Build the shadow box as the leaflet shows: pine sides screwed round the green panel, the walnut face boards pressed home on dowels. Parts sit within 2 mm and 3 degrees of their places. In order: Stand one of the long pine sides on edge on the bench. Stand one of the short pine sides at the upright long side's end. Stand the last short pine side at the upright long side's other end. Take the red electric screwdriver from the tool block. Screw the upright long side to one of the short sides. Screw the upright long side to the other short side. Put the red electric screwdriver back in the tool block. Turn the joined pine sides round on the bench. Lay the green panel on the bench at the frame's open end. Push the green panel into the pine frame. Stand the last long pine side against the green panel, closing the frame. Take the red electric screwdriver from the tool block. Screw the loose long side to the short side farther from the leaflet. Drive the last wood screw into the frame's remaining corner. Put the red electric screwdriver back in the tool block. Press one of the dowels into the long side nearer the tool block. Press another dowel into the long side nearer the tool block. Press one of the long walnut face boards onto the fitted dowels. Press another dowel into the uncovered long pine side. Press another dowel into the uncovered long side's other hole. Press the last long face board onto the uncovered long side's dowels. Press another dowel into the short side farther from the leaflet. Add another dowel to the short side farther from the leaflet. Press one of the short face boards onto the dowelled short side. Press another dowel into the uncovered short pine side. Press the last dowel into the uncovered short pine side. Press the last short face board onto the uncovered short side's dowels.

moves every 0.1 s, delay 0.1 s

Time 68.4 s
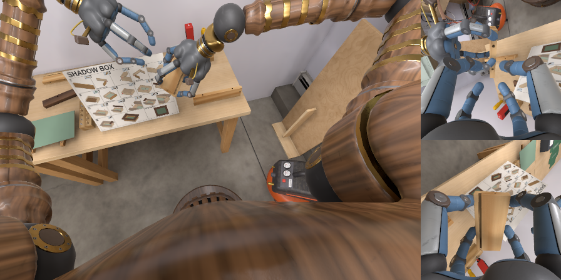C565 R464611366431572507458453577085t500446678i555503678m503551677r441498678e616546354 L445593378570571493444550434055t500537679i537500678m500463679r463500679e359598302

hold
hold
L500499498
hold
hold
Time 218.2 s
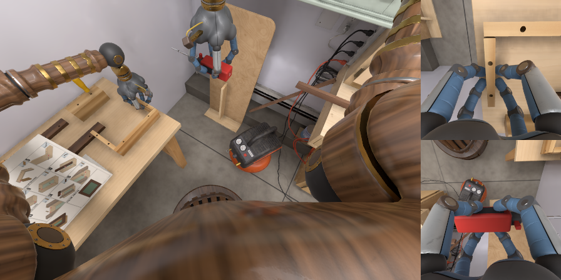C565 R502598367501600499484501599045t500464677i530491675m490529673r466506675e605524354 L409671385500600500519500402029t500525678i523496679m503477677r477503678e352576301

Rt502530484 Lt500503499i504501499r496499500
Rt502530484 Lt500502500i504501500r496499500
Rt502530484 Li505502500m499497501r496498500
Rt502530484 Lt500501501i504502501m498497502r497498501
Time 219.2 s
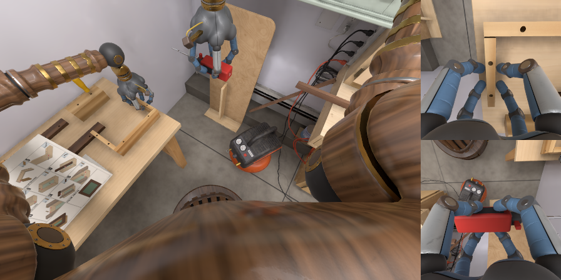C565 R502598367501600499484501599045t500464677i530491675m490529673r466506675e605524354 L409671385500600500519500402040t500530679i530500679m500470679r470500679e352576300

Rt502530484 L500484499e501491503
Rt502530484 L501473499i501500500e500483503
Rt502530484 L501464498e499480502
Rt502530484 L500458498e499481501
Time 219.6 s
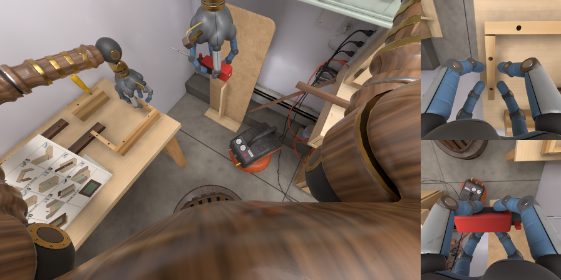C565 R502599367501600499484501599045t500464677i530491675m490529673r466506675e605524354 L409665385500600500519500402046t500533679i533500679m500467679r467500679e351571300

Rt502530484 L500461499e499482500
Rt502530484 L501478499
Rt502530484 L501494499
Rt502530484 L500499500
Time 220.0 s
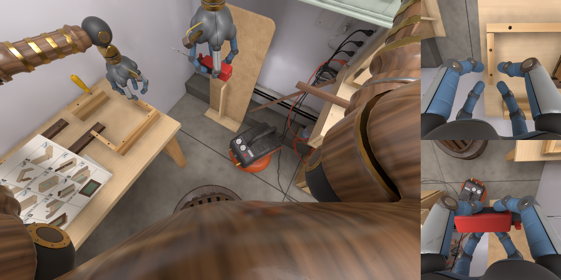C565 R502598367501600499484501599045t500464677i530491675m490529673r466506675e605524355 L409650385500600501519501402046t500533679i533500679m500467679r467500679e350563300

Rt502530484
Rt502530484 Lt500495501i504500499m500504500r496500499
Rt502530484
Rt502530484 Lt500495501
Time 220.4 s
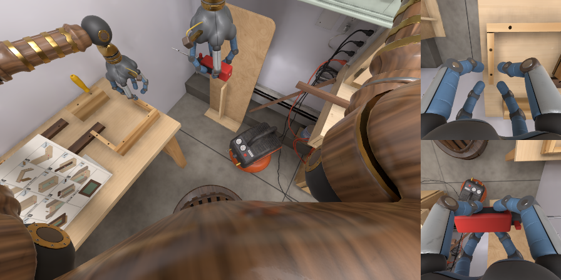C565 R502598367501600499484501599045t500464677i530491675m490529673r466506675e605524354 L409650385500600500519500402045t500531679i533500679m500468679r467500678e350563300

Rt502530484 Lt500493499i505500500m500504500r496500499
Rt502530484 Li506500501r496500500
Rt502530484 Lm500504500r495500500
Rt502530484 Lm500504500r494500501
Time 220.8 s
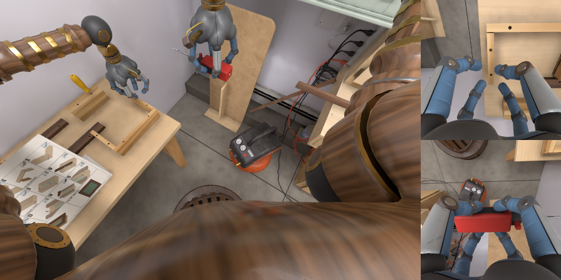C565 R502598367501600499484501599045t500464677i530491675m490529673r466506675e605523354 L409650385500600500519500402030t500522679i540500679m500473679r461500677e350563300

Rt502530484 Lm500504500r494500501
Rt502530484 Lr494500501
Rt502530484 Lr494500501
Rt502530484 Lr494500500
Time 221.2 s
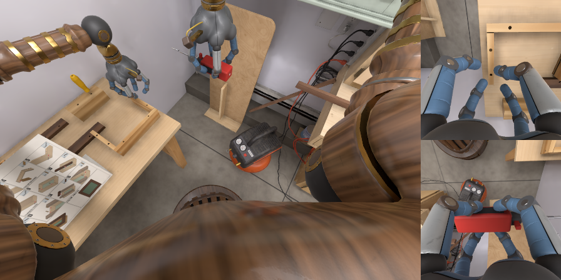C565 R502598367501600499484501599045t500464677i530491675m490529673r466506675e605524354 L409650385500600500519500402026t500522679i542500679m500477679r454500678e350563300

Rt502530484 Lr495500500
Rt502530484 Lr494500500
R499502497t502530484 L500499499
R494512493t502530484 L498499500500504498500
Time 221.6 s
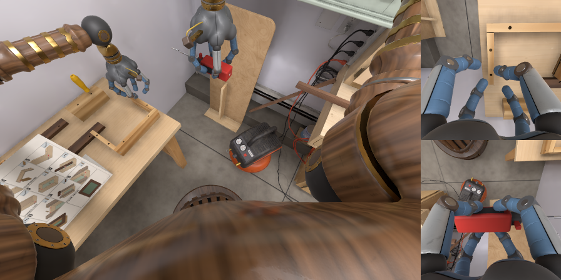C565 R502599367501600500484501599045t500464677i530491675m490529673r466506675e605524355 L409650385500600500519500402025t500522679i542500679m500477679r447500679e350563300

R489524489t502530484 L496499501499508496500
R484535485t502530484 L494500502499511495500
R480541482t502530484 L493500503499513494500
R480543481t502530484 L493500503499514493500
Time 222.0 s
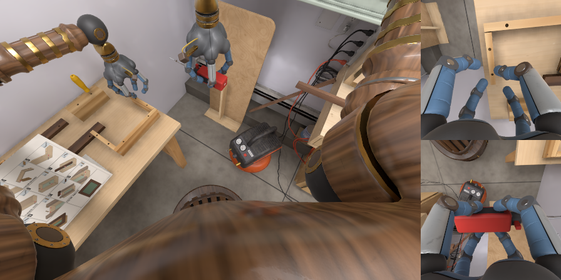C565 R496612362501600499484501599045t500464677i530491675m490529673r466506675e598530360 L407650386506600499506498400025t500522679i542500679m500477679r446500679e349566298

R481543481t502530484 L494500504499514494500
R481543480t502530483 L495499503499514494500e504506505
R481543480500501501500t502530483 L495499503499514494500
R481543481t502530484 L494499503499513494500
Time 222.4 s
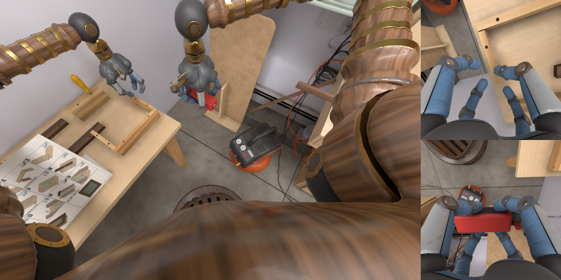C565 R487632354501600499484501599045t500464677i530491675m490529673r466506675e586541367 L405650388515599494484497401025t500522679i542500679m500477679r446500679e349570298

R481543482t502530484 L494500503499513494500
R481542482t502530484 L494500504499514494500
R481541483t502530484 L494501504499514494500
R484540486t502530484 L494504503499514494500
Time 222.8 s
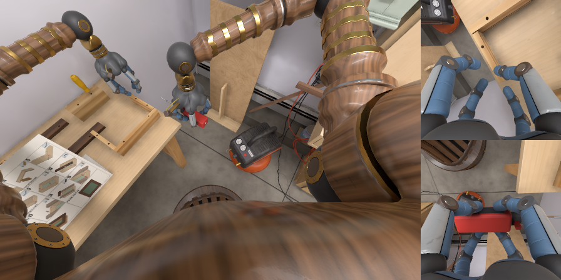C565 R480649347501600499485501599045t500464677i530491675m490529673r466506675e576550371 L402650389522597489465497406025t500522679i542500679m500477679r446500679e350573299

R487539490t502530484 L495509503499513494500e511509512
R490536496t502530484 L497520503499510496500e512513511
R492531499t502530484 L498527502499507497500e512518509
R495524501t502530484 L499525500e509515506
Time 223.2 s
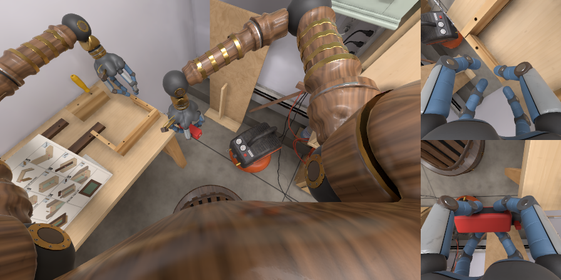C565 R473668343501600499485501599045t500464677i530491675m490529673r466506675e566562373 L400655391528594482448500415025t500522679i542500679m500477679r446500679e354577302

R498516501t502530484 L500518499
R499507500t502530484 L501508499501500501500
Rt502530484
Rt502530484
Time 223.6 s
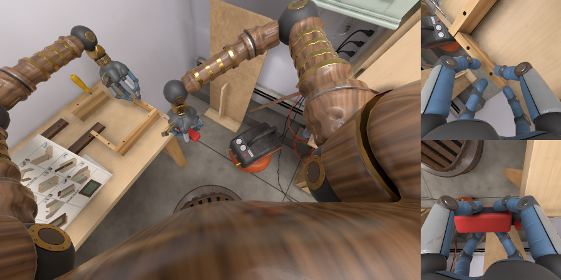C565 R471676344501600499485501599045t500464677i530491675m490529673r466506675e563568373 L400664391529594481445500416025t500522679i542500679m500477679r446500679e356582303

Rt502530484
Rt502530484
Rt502530484
Rt502530484
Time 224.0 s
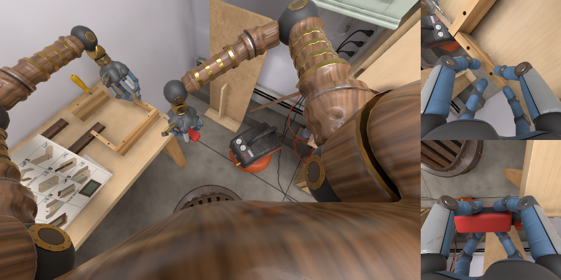C565 R471676344501600499485501599045t500464677i530491675m490529673r466506675e563568373 L400664391529594481445500416025t500522679i542500679m500477679r446500679e356582303

R501498500t502530484 L502498499
Rt502530484
Rt502530484
Rt502530484
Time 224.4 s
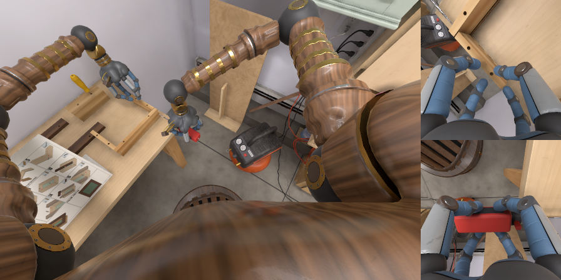C565 R471676344501600499485501599045t500464677i530491675m490529673r466506675e563568373 L400664391529594481445500416025t500522679i542500679m500477679r446500679e356582303

Rt502530484
Rt502530484 L501501499
Rt502530484 L501505498
R501499499t502530484 L502508498
Rt502530484 L502510498
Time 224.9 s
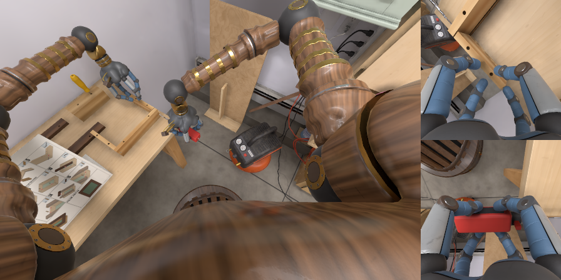C565 R471676344501600499485501599045t500464677i530491675m490529673r466506675e563568373 L400665391529594481445500416025t500522679i542500679m500477679r446500679e356582303

Rt502530484 L502510498
Rt502530484 L502508498
Rt502530484 L502508498
Rt502530484 L502511498i501499501
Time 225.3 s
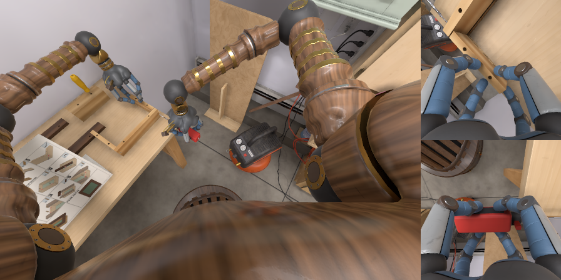C565 R471676344501600499485501599045t500464677i530491675m490529673r466506675e563568373 L400669391529594481445500416025t500522679i542500678m500477679r446500679e356585303

Rt502530484 L503514498i501499503
Rt502530484 L504516497i500499503
Rt502530484 L504518497i497499503
Rt502530484 L505520496i494498502
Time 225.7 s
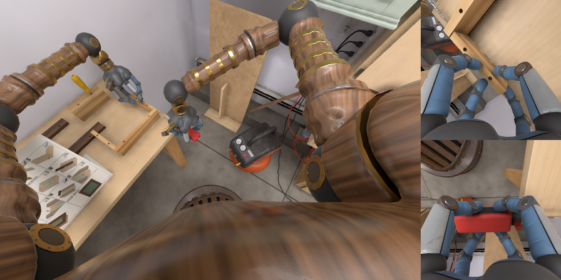C565 R471676345501600499485501599045t500464677i530491675m490529673r466506675e563568374 L400669391532593480445501416025t500522679i542500676m500477679r445500679e357587305

Rt502530484 L504520496i491497502e502504502
Rt502530484 Li491497502r503499500
Rt502530484 Li491496502r506499500
Rt502530484 Lr508499500
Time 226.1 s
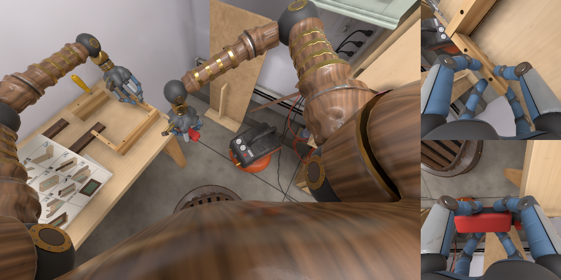C565 R471676345501600499485501599045t500464677i530491675m490529673r466506675e563568374 L400670392533592479445501416025t500522679i541500675m500477679r443500679e357586306

Rt502530484 Lt500496500i502499504m500503500r503500500
Rt502530484 Lt500490500i499499503m500509499r504500499
Rt502530484 Li495499502r505501498
Rt502530484 Lt500494500i491498502m500508499r506501498
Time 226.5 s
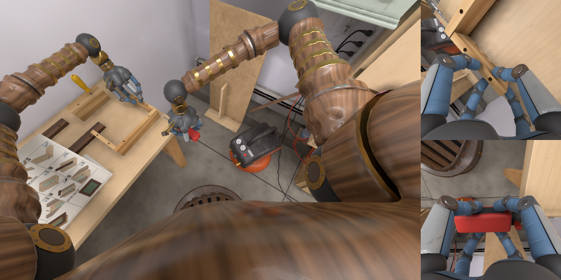C565 R471676345501600499485501599045t500464677i530491675m490529673r466506675e563568374 L400670392533592479445501416015t500516680i542500675m500482679r444500679e357586305

Rt502530484 Lt500491498m499509499r507501499
Rt502530484 Lt500488496i491497502
Rt502530484 Lt500485493m499509498r508500500
Rt502530484
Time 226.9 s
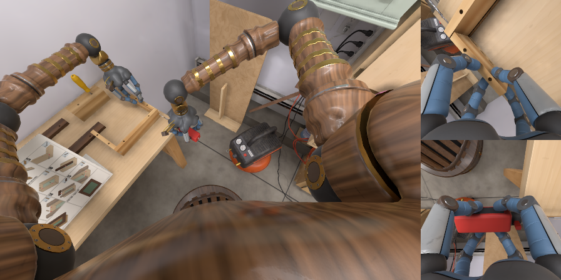C565 R471676345501600499485501599045t500464677i530491675m490529673r466506675e563568374 L400670392532592479445501416013t500514681i542499675m500482682r445500679e357586305

Rt502530484
Rt502530484 Lt500497496i496501503m500507496r501501500
Rt502530484 Lt500496494i491502502r502502499
Rt502530484 Lt500495493i491503502r502503498
Rt502530484 Lt500490491m500506496r504502498
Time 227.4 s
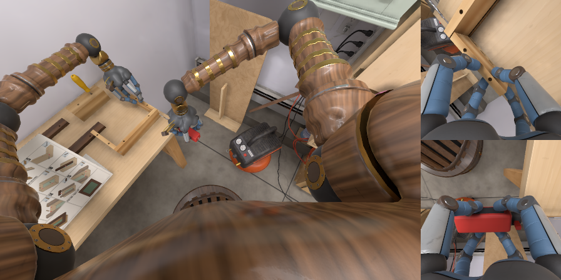C565 R471676345501600499485501599045t500464677i530491675m490529673r466506675e563568374 L400670392533592479445501416014t500516680i542500675m500483682r444500679e357586305

Rt502530484 Lt500486492i491500502r506501498
R499499501t502530484 Lt500482493r508500499
R498499502t502530484
R497499502t502530484 Lt500497501i498500503r502500501
